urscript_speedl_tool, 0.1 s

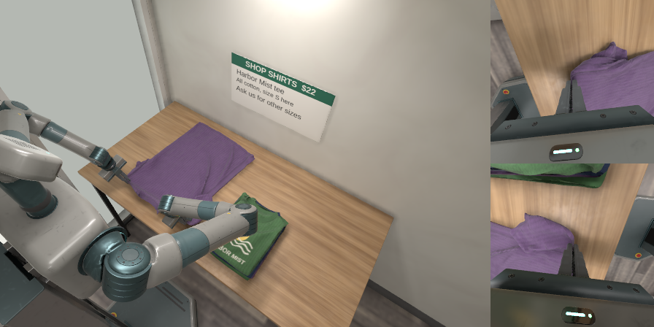R -249 1273 655, 9 97 22, -56 24 -79, 3. L -582 1272 888, 19 97 17, 56 -24 79, 3. Base. Camera 1319, 3 78 63, 100 -4 0

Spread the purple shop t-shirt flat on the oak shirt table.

speedl(in_tool([0.000, -0.010, 0.012, 0.00, 0.00, 0.00]), a=5) # right
rq_move(245) # right
speedl(in_tool([0.000, 0.000, 0.000, 0.00, 0.00, 0.00]), a=5) # left
rq_move(245) # left
set_base([0.000, 0.000, 0.00])
